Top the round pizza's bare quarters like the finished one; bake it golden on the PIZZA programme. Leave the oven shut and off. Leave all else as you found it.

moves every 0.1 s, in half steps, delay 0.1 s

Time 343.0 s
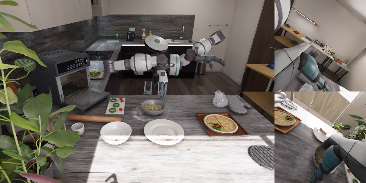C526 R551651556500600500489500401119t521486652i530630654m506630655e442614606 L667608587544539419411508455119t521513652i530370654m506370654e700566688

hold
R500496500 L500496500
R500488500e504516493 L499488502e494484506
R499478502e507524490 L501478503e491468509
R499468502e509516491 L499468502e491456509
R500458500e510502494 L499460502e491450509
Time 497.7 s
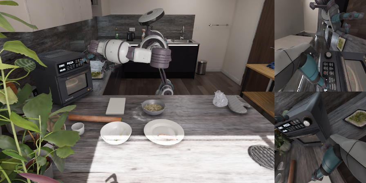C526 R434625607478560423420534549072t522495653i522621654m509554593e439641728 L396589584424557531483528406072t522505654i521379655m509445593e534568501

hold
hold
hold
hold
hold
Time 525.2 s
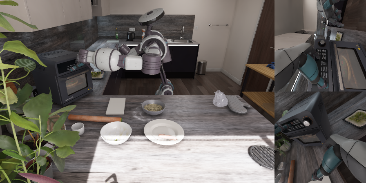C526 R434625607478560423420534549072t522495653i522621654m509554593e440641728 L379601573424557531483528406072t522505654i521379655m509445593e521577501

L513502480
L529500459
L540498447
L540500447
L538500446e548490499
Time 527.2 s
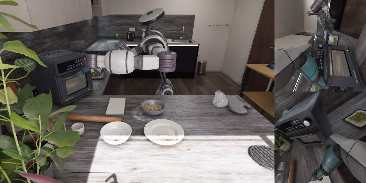C526 R434625607478560423420534549072t522495653i522621654m509554593e440640728 L398602546424557531483528406072t522505654i521379655m509445593e543573500

hold
hold
hold
hold
hold
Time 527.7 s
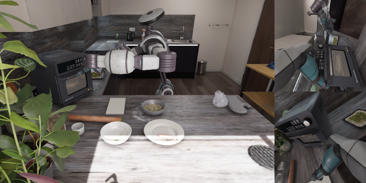C526 R434625607478560423420534549072t522495653i522621654m509554593e440640728 L398602547424557531483528406072t522505654i521379655m509445593e543573500

hold
hold
hold
hold
hold
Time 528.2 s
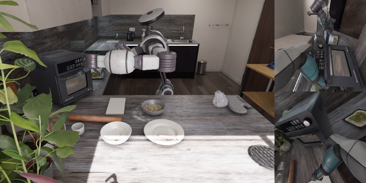C526 R434625607478560423420534549072t522495653i522621654m509554593e440640728 L398602547424557531483528406072t522505654i521379655m509445593e543573500

done
